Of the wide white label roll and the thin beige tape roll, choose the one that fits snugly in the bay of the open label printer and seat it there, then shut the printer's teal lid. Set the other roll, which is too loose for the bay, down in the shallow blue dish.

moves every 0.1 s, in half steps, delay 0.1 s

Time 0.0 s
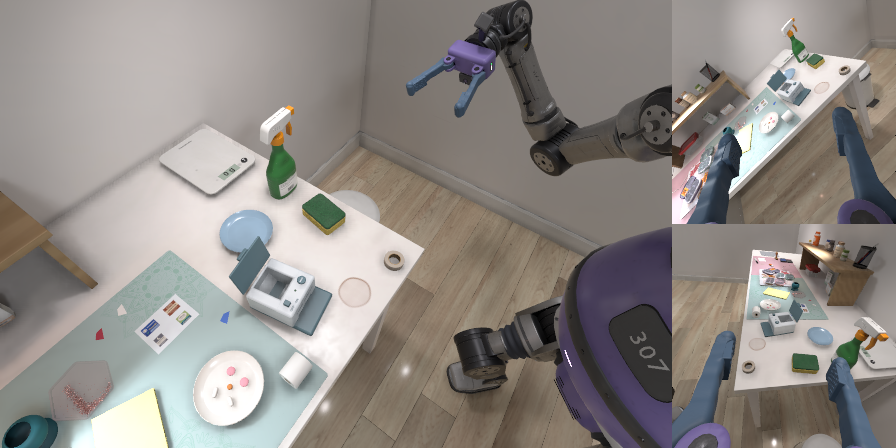C553 R548598396432536436436513576100e634637408 L550600243443536574582534547100e633634172

hold
R494504489500504500500
R483510473502508499496
R471520451502516496500
R460528434502522493500
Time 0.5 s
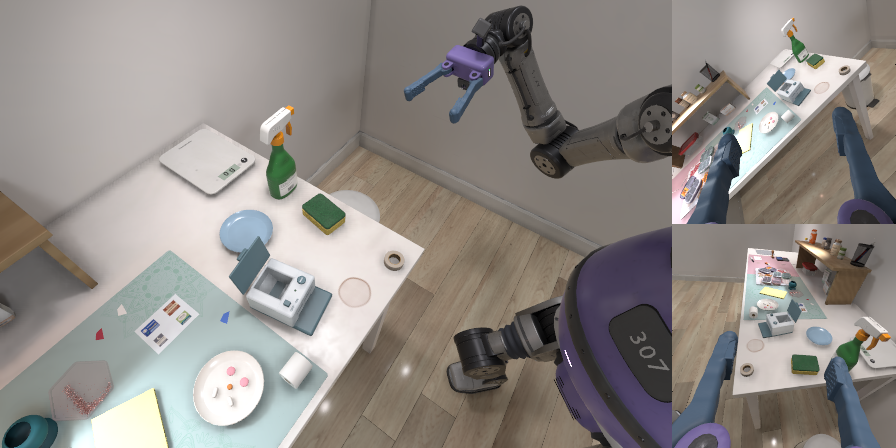C553 R544601390429538441441513580096e635639406 L550600243443536574582534547100e633634172

R454532424502526493500
R452534418503528495495
R450534415505528493500e477516480
R450534415505530493497e456518477
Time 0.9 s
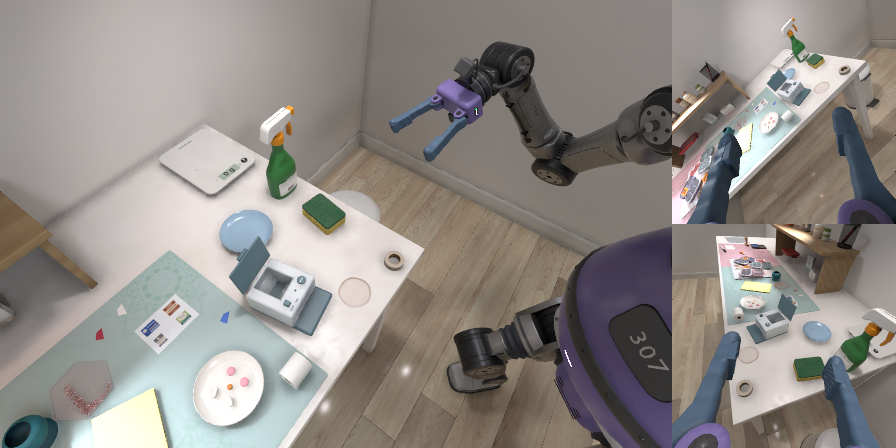C553 R535607374421543455457514589091e635641403 L550600243443536574582534547100e633634172

R451534414503530495500e444522468
R452534415502530493500e431526455
R463524435502524496500
R478512463502514499500
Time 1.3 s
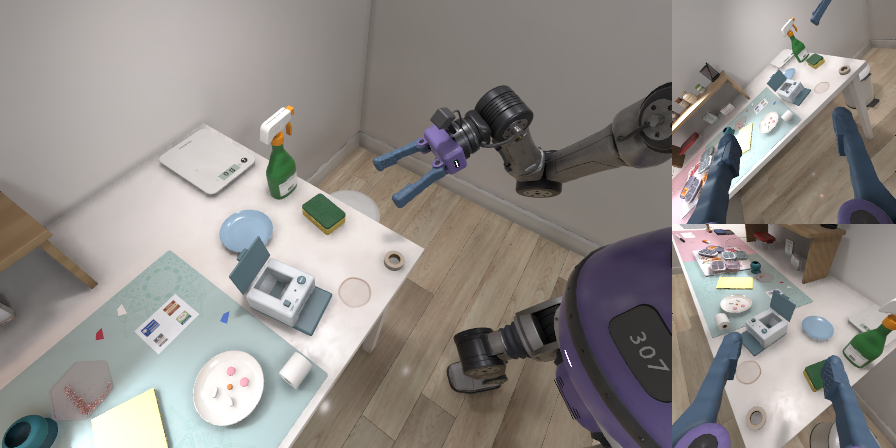C553 R524615355415548476480513597088e620647393 L550600243443536574582534547100e633634172

R489508480500506497500
R492506486500504497497
R492506486502504499500
R492506486502506499500
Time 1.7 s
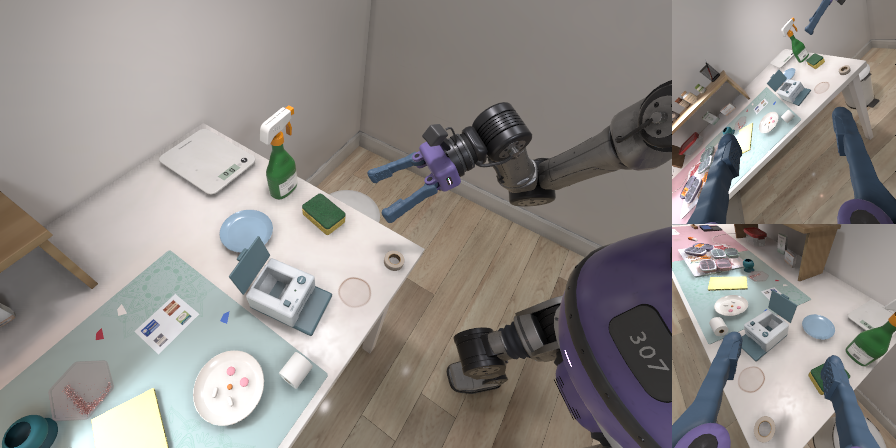C553 R521616351415549480484512598086e617648390 L550600243443536574582534547100e633634172

R492504486e484498500
R492506486499504498500e483486524
R492506486499506498500e482478538
R490494472500502503500e461450570
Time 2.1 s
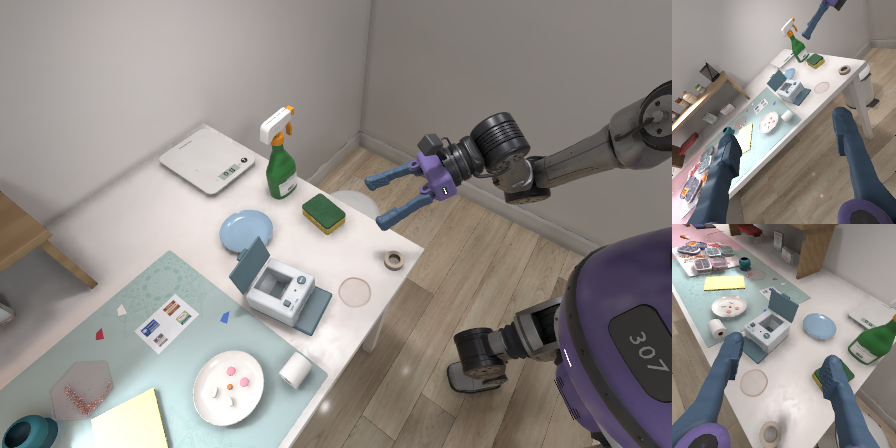C553 R519618348415550484489513599085e612645393 L550600243443536574582534547100e633634172

R489490460e435398617
R493506482502502499500e434352638
R497518512501508494500e456352615
R500514516e475390568
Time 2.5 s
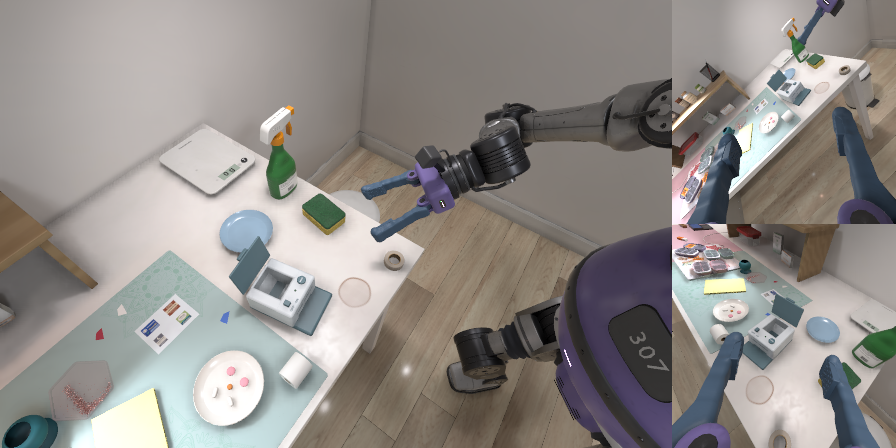C553 R518618344414549486491511599085e601627413 L550600243443536574582534547100e633634172

Re483426537
Re484440525
Re485446520
Re487450516
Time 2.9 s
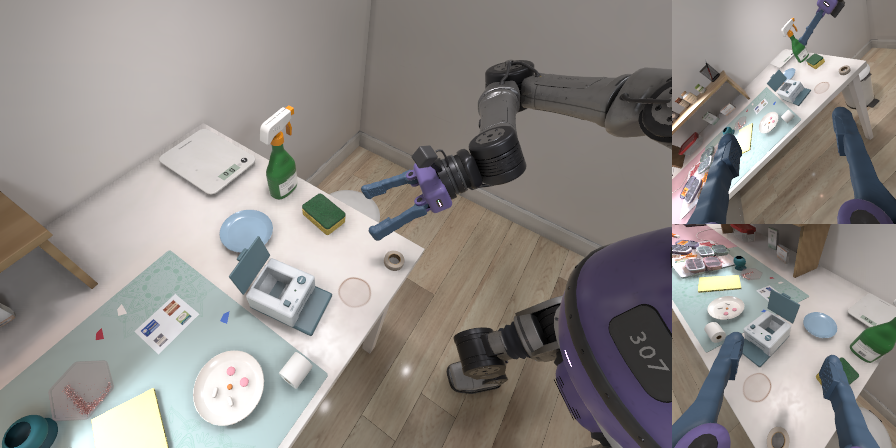C553 R518619345415550487493512599085e597608424 L550600243443536574582534547100e633634172

Re487454513
Re488458510
Re491464508
Re491464505
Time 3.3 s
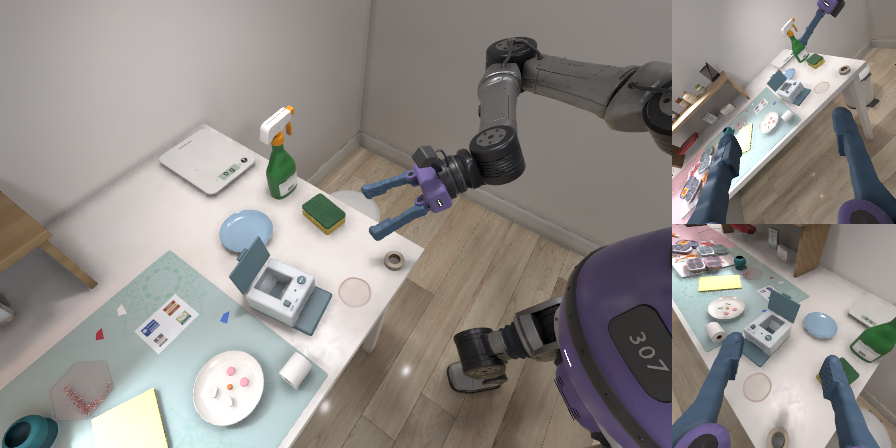C553 R518619345415550487492512599085e593596427 L550600243443536574582534547100e633634172

Re491466505
Re491466505
Re491470502
Re493476501
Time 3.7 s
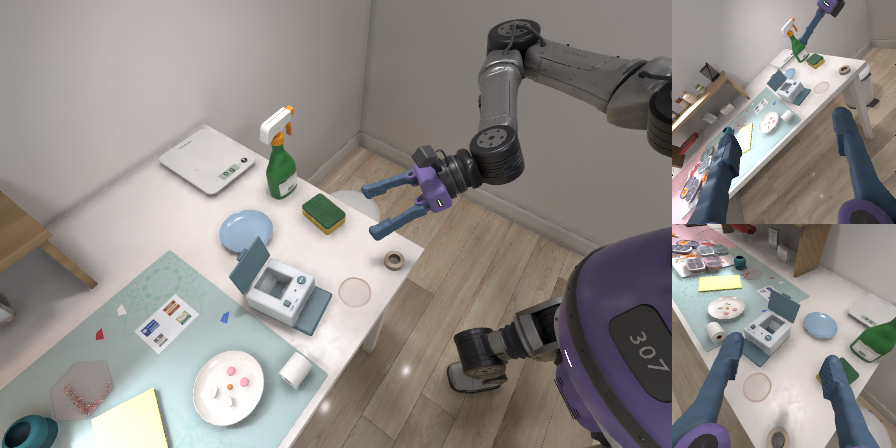C553 R518619345415550487492512599085e592590427 L550600243443536574582534547100e633634172

R500500500500500500497e493476501
R486512476500510497500e446492471
R464526439503522495495e386516422
R451534416505528493500e367532386
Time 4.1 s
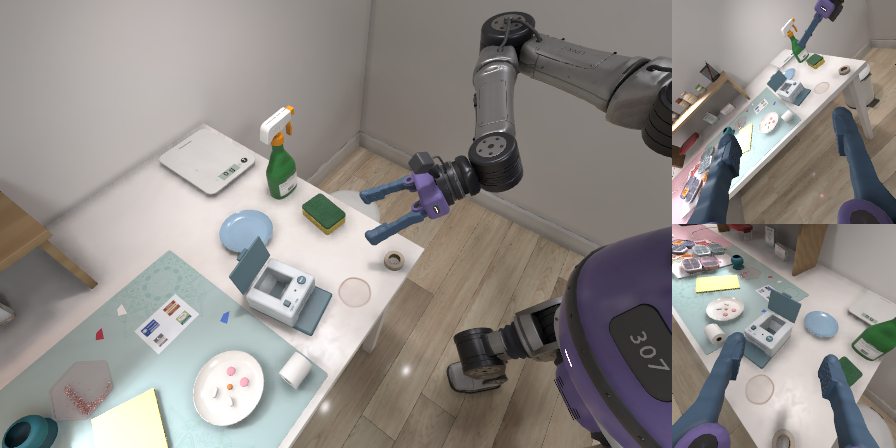C553 R514622339415552494500511599080e579587420 L550599243443536574582534547100e633634172

R451534414504530492500
R454534414504530492500e404532364
R454534414504530492495e417504361
R453534412504530492500e429478360
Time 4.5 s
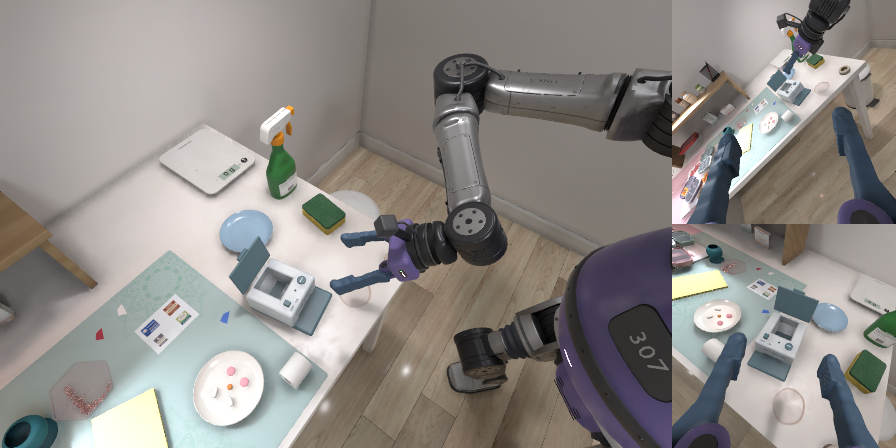C553 R503630320419557516524507597075e556593390 L550600243443536574582534547100e633634172

R454534414503530495497e443466356
R455534415503528495500e461466355
R454534414502526493500e476466352
R458536419502524493500e493474357
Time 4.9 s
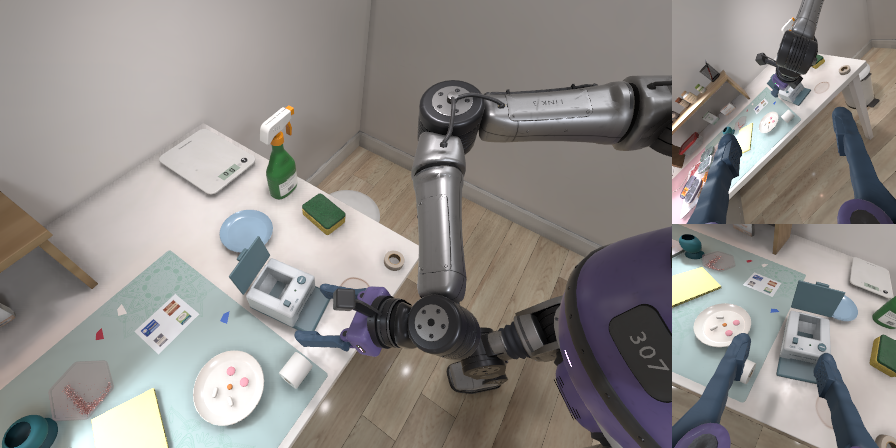C553 R492637301428560535546503589072e547585358 L550600243443536574582534547100e633634172

R462536428502522493500e509498367
R472536446499516496500e516516402
R485538468497510497500
R493528488
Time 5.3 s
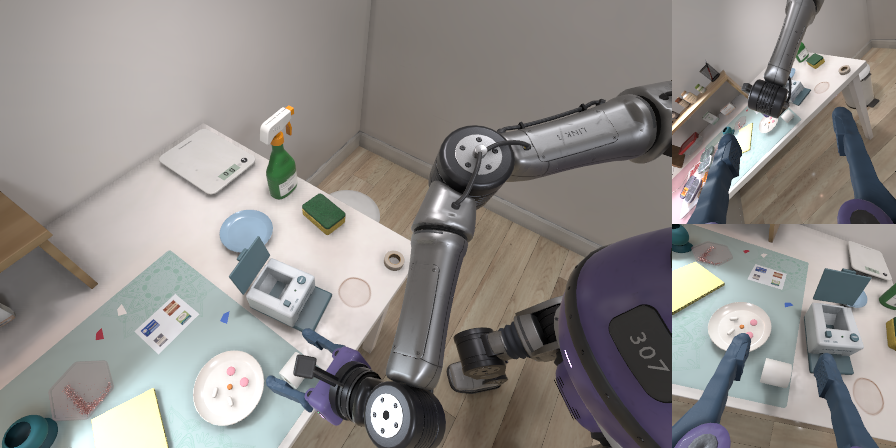C553 R486644289435561545557500582072e549585338 L550600243443536574582534547100e633634172

hold
R500504500
hold
hold
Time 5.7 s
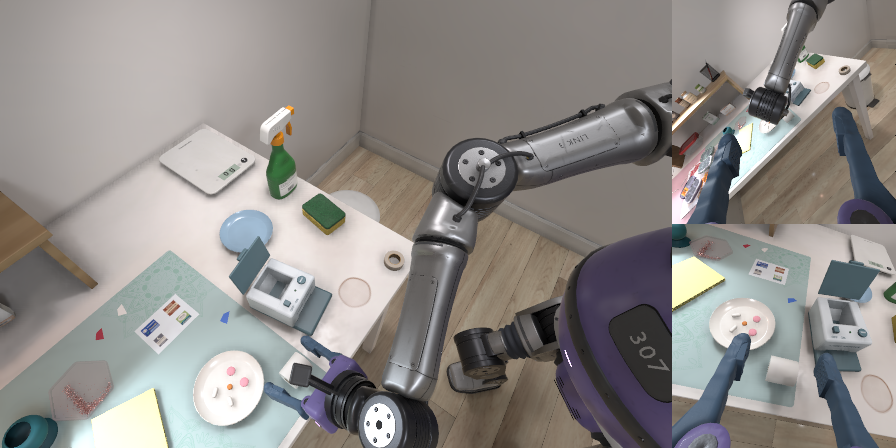C553 R486646288435562545558500582072e550588334 L550600243443536574582534547100e633634172

hold
R498520507
R497540515502502499495
R497550518
R497550515500502500488
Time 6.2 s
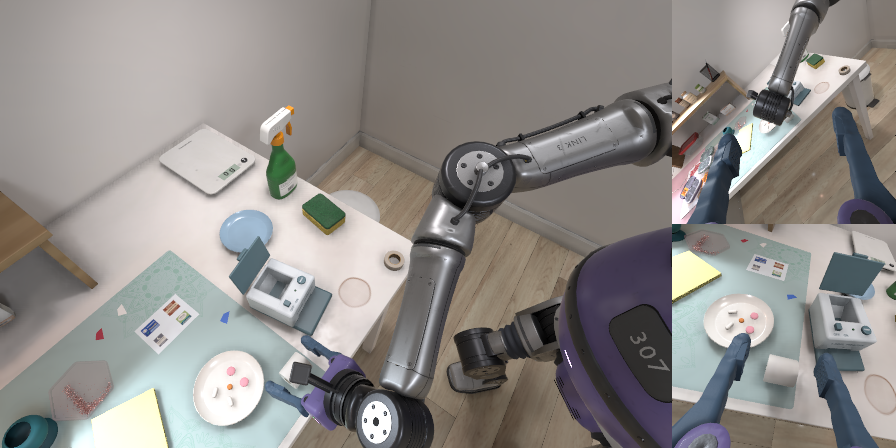C553 R485652290436562546558500581072e551592334 L550600243443536574582534547100e633634172

R497544512
R498534507
R500518503
R500506500
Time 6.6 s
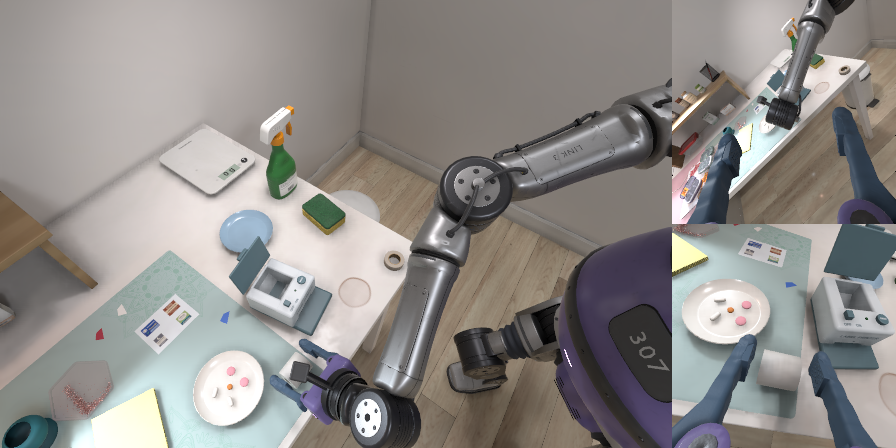C553 R485661293437562547559500581060e552596334 L550600243443536574582534547100e633634172

hold
R500500500500500500480
hold
hold
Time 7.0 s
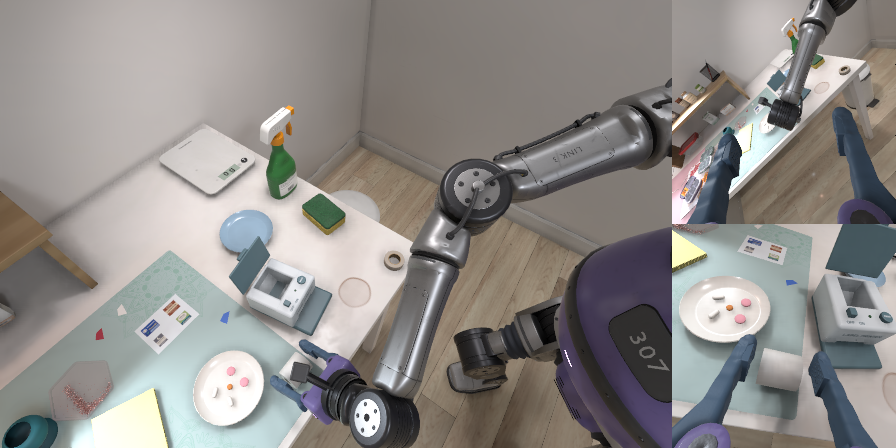C553 R485661293437562547559500581048e552596334 L550600243443536574582534547100e633634172

hold
hold
hold
R500482503
R498462507
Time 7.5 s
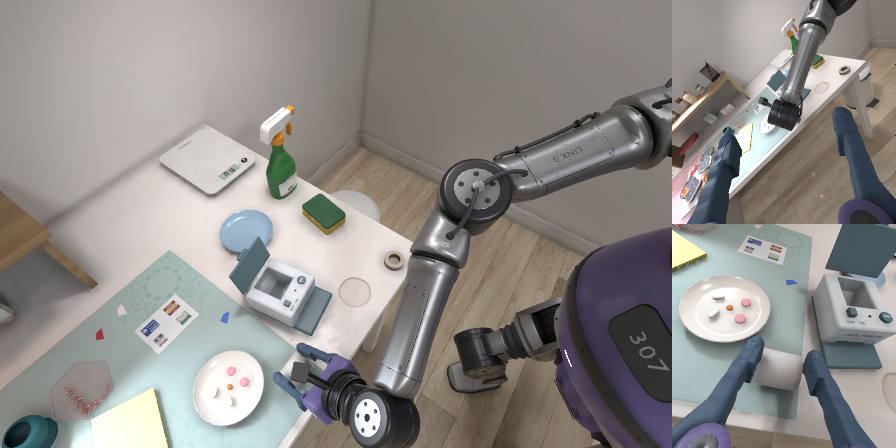C553 R485661293437562547559500581045e552596334 L550600243443536574582534547100e633634172

R494440512500498500500
R492428519500496500500
R488428536500494500500
R483434555500492500500
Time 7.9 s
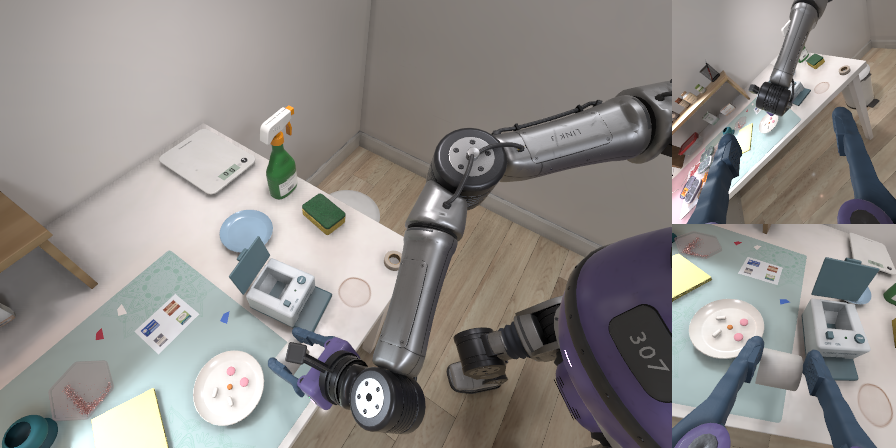C553 R483647296435562545557500582045e549589340 L550600243443536574582534547100e633634172

R475450571500492500500
R471468579500490500500
R471490585500488500500
R471508585500488500500
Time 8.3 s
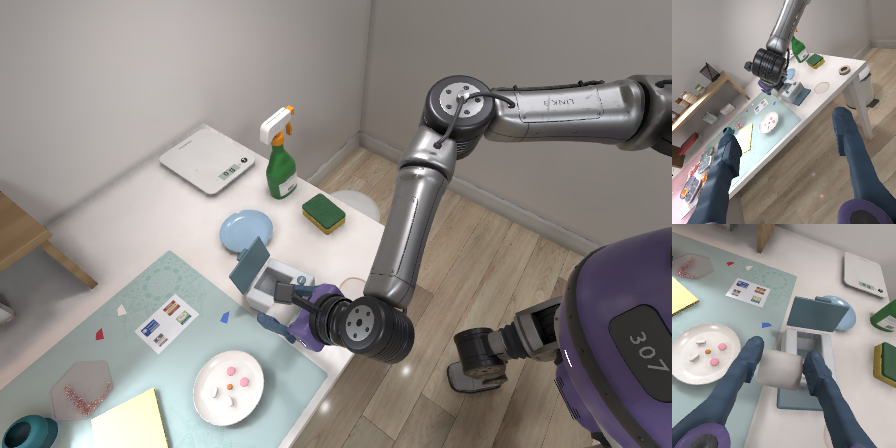C553 R478638312432562539550501586045e546580358 L550600243443536574582534547100e633634172

R474522577502490499500
R477528564502490499500
R483524547500492500500
R489516532500494500500
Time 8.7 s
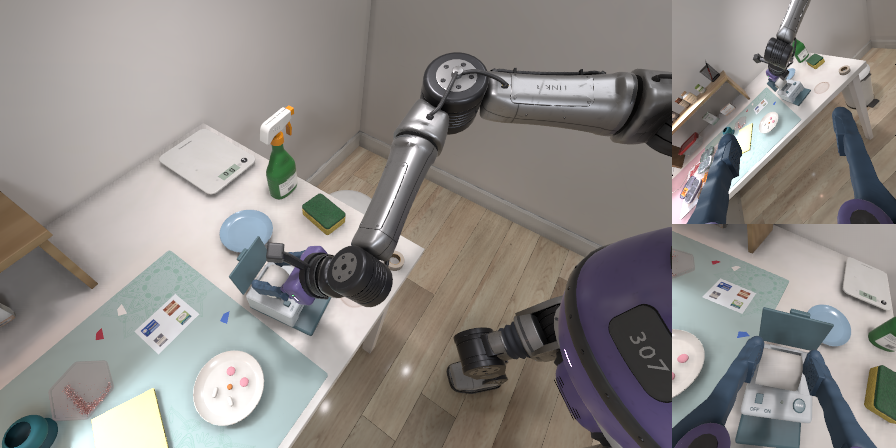C553 R472643329429562534543500590045e549581376 L550600243443536574582534547100e633634172

R495506517
hold
hold
hold
R497510500
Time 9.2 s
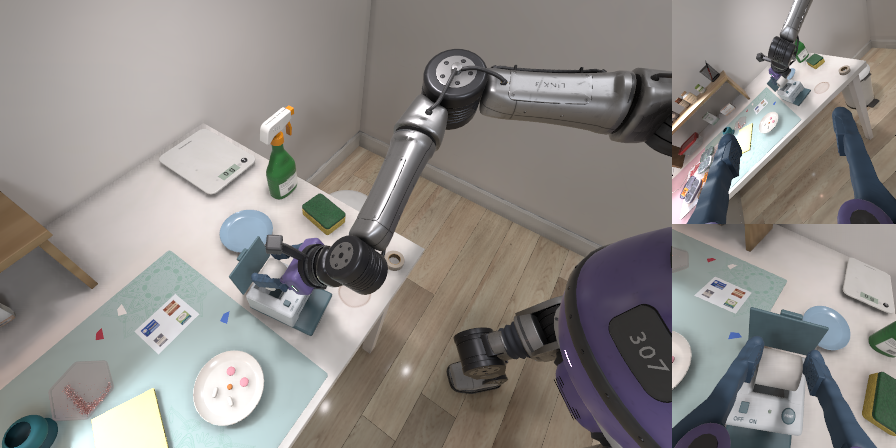C553 R472644331429562533542500591045e549581378 L550600243443536574582534547100e633634172

R496518501e498504491
R497526500e499506493
R500528500
R500530500
